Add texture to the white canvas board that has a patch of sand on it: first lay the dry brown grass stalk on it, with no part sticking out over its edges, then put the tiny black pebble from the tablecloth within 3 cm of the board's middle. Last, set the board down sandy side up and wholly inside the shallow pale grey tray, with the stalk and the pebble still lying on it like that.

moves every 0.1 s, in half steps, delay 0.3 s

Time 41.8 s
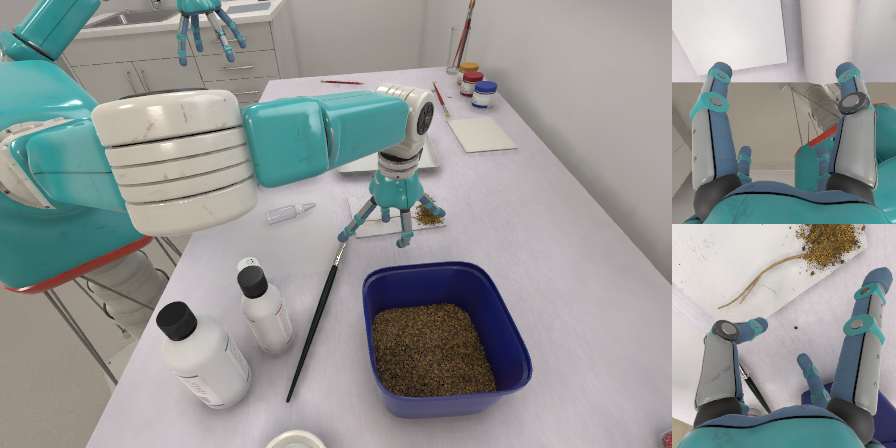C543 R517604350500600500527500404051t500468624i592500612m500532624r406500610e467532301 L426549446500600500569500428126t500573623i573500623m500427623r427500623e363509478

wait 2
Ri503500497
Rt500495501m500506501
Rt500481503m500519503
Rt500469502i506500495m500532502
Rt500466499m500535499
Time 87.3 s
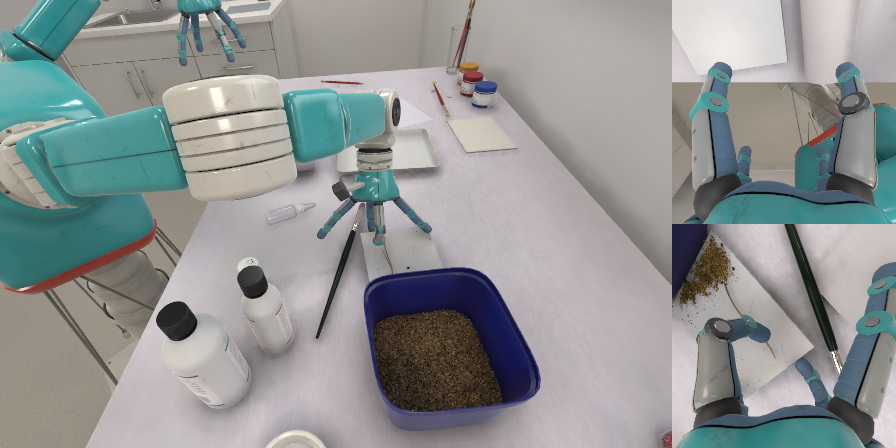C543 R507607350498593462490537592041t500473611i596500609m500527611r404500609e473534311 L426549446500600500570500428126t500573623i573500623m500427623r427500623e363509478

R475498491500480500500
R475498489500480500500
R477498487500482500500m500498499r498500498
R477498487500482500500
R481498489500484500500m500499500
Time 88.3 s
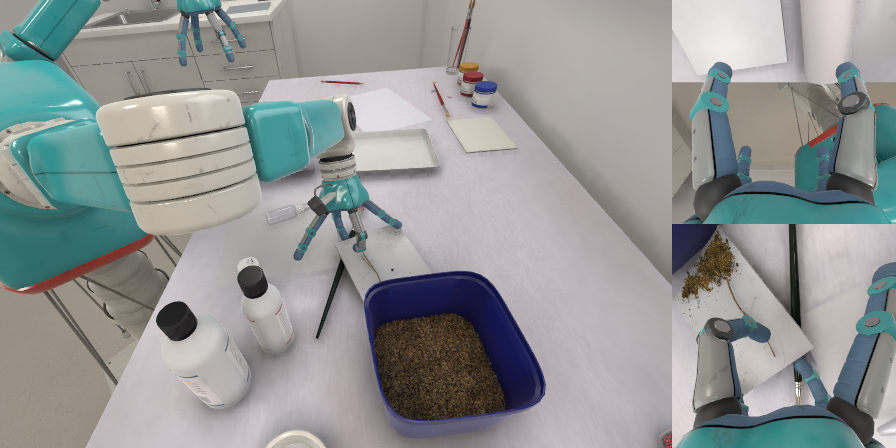C543 R497607345510593464462537585041t500473611i596500609m500527611r405500610e467533301 L426549446500600500570500428126t500573623i573500623m500427623r427500623e363509478

hold
hold
hold
hold
R496494504
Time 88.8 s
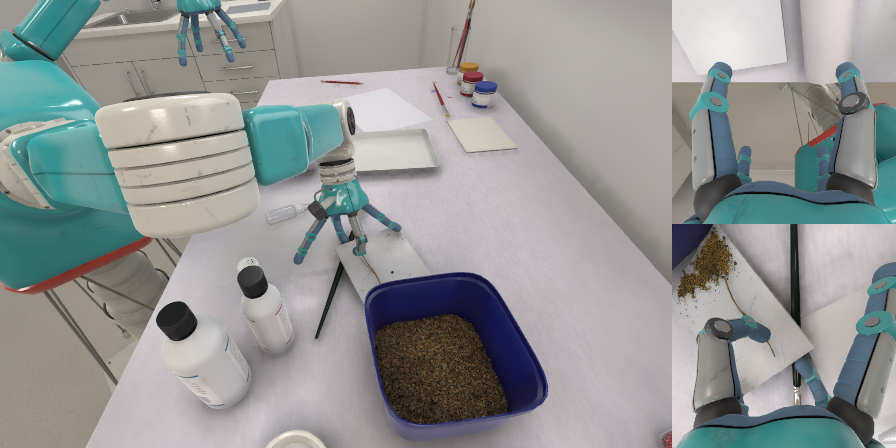C543 R497608345510593464462537585040t500473611i596500609m500527611r405500610e467533301 L426549446500600500569500428126t500573623i573500623m500427623r427500623e363509478

R493490510
R493480514m500501501
R495468510
R496466506
R496470504
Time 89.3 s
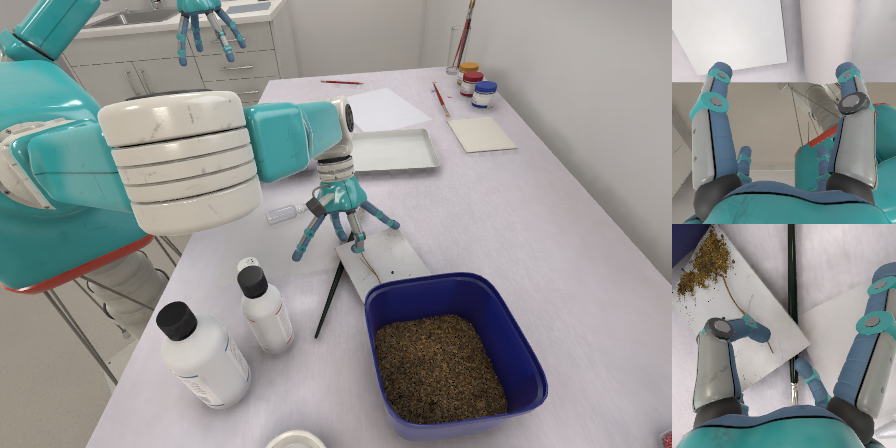C543 R496606347510593464462537585040t500473611i596500609m500526610r405500610e468533302 L426549446500600500570500428126t500573623i573500623m500427623r427500623e363509478

R496476504
R498482502
R500490500
R500494500
hold
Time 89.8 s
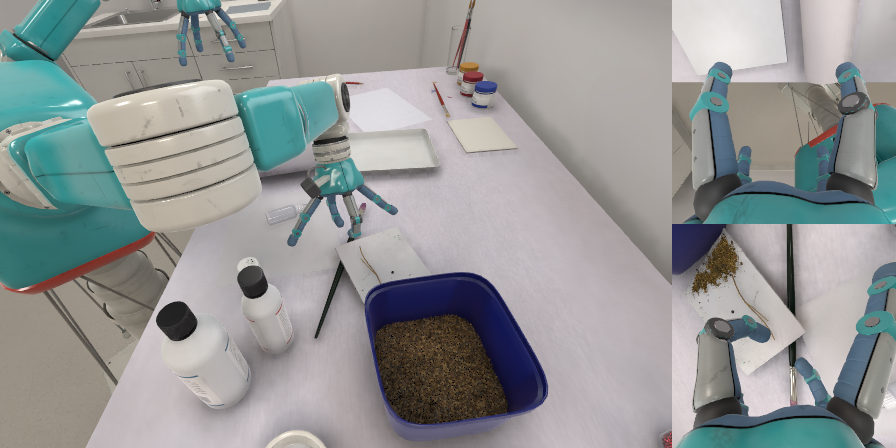C543 R495600348510593464462537585041t500473611i596500609m500527611r405500610e467531302 L426549446500600500570500428126t500573623i573500623m500427623r427500623e363509478

hold
hold
hold
hold
hold
R502498498502494502500
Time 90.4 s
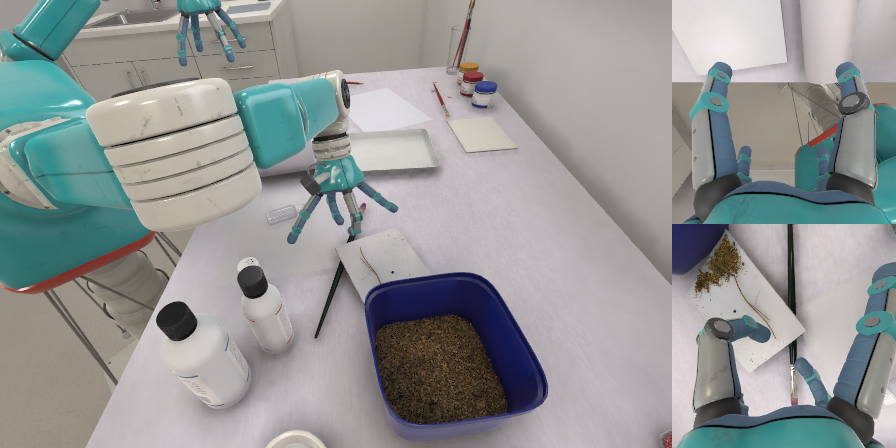C543 R495599348510593464462537585041t500473611i596500609m500527611r405500610e467531302 L426549446500600500569500428126t500573623i573500623m500427623r427500623e363509478

R506498496504486504500
R510496493508480506500
R514494493512476507500
R516494491513472509500
R518496491513470509500
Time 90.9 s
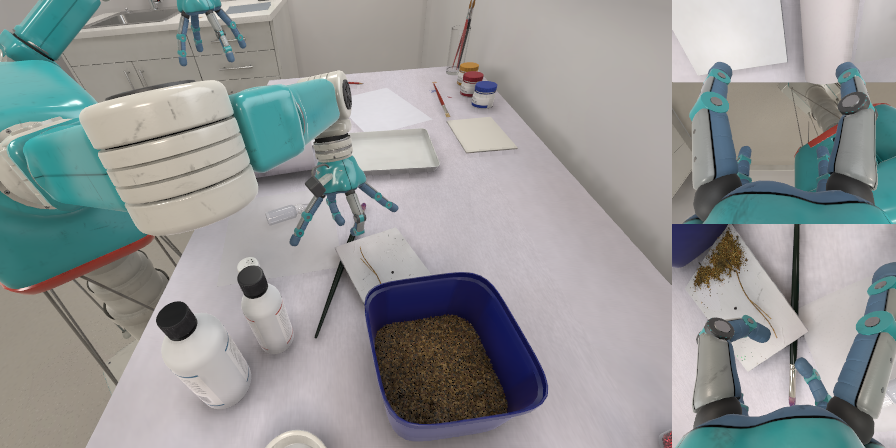C543 R497599348511594467454534582041t500473611i596500609m500527611r405500610e466531300 L426549446500600500569500428126t500573623i573500623m500427623r427500623e363509478

R518496491515468509500
R518496491515468509500
R516496491513470511500
R516496493513470511500
R516496493515468509500
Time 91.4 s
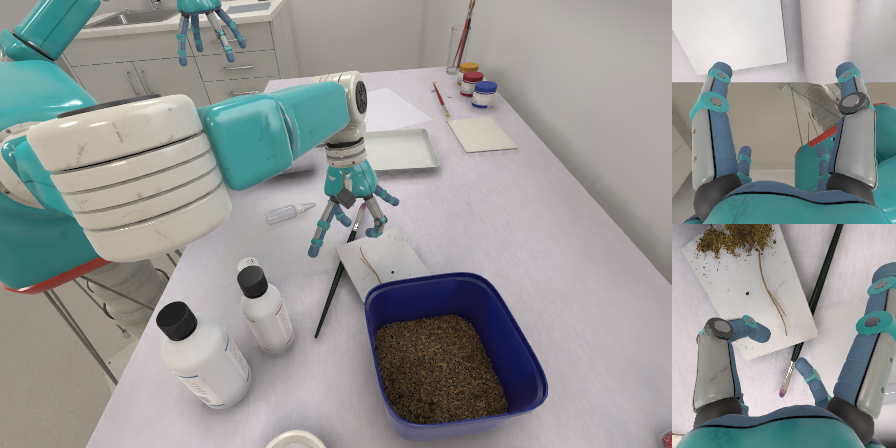C543 R501599346509598482430519569041t500473611i596500609m500527611r405500610e462531294 L426549446500600500570500428126t500573623i573500623m500427623r427500623e363509478

R514496491515468509500
R514496491515468509500
R512498491513468509500
R510498493508468506500
R510498493504466502500
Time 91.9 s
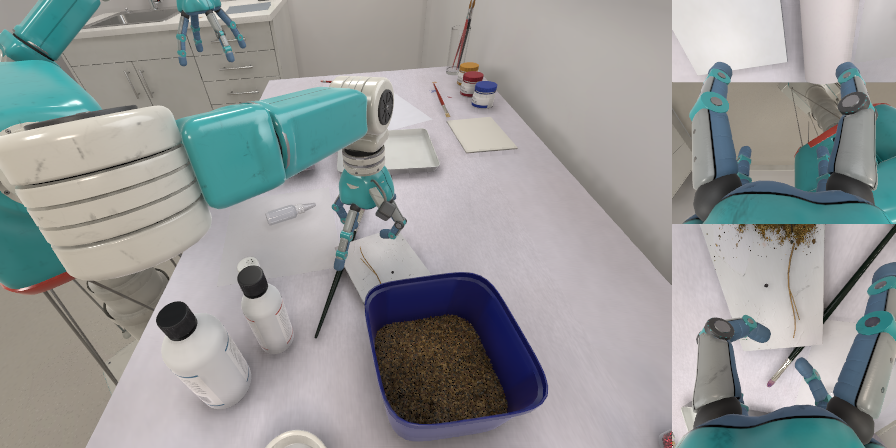C543 R506598344503600496412504547041t500473611i596500609m500527611r405500610e460531291 L426549446500600500570500428126t500573623i573500623m500427623r427500623e363509478

R508498494502464502500
R506498494502464502500
R504498494502466500500
R502498494502466500500
R502498492502464500500
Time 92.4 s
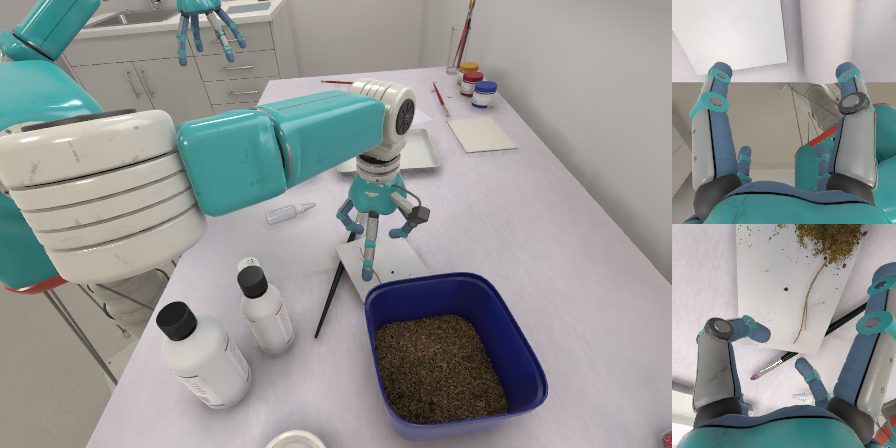C543 R508599343499600501402499520041t500473611i596500609m500527611r405500610e460531291 L426549446500600500570500428126t500573623i573500623m500427623r427500623e363509478

R502500492502464500500
R502500494504466502500
R502500494502466502500
R502500494502470500500
R500498496502476500500
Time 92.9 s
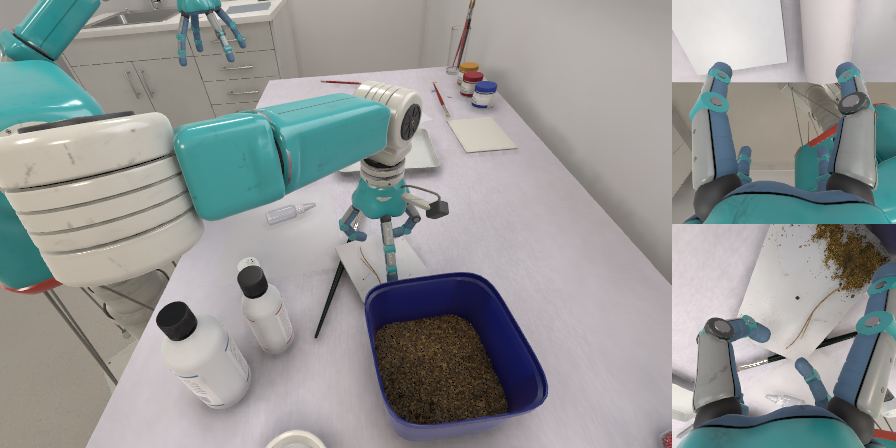C543 R509599341498600503401498484041t500473611i596500609m500527611r405500610e459532291 L426549446500600500570500428126t500573623i573500623m500427623r427500623e363509478

R500498496502482500500
R500498498500488500500
R500498498500494500500
hold
hold
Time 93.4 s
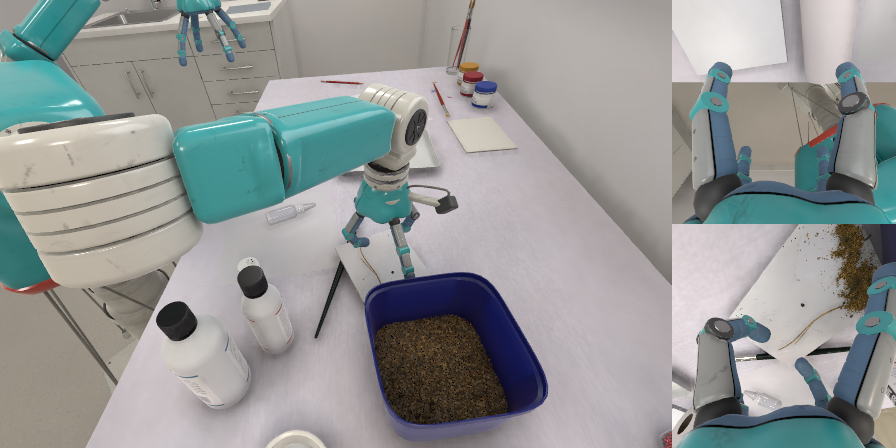C543 R509599340497600503407498464041t500473611i596500609m500527611r405500610e459532291 L426549446500600500570500428126t500573623i573500623m500427623r427500623e363509478

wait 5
Rt500498502m500502502
Rt500489508m500512508
Rt500475512m500528513
Rt500461510m500538511
Rm500534504
